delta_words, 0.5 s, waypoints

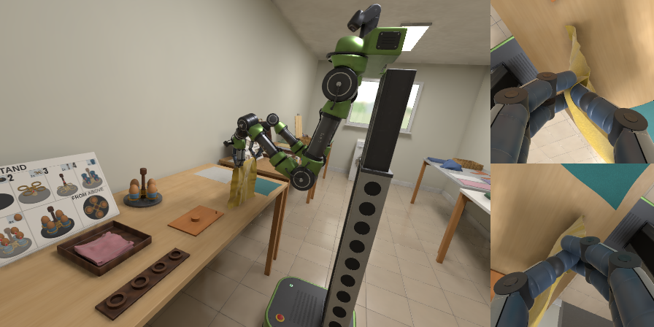R 96 315 1366, -3 100 -6, 98 4 17, 0, tips 0 -2 144, 12 -2 146, -12 2 148. L -7 316 1135, 3 100 6, -53 -3 85, 0, tips 0 3 146, 12 -5 147, -12 -6 147. Base. Camera 1381, 3 26 97, 99 -11 0

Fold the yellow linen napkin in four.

R left 29 down 26 away 13 tipaway 0t500521487i500483490m500479488 L left 29 down 25 away 12 tipaway 0t500475485i500520489m500520489 B500500500
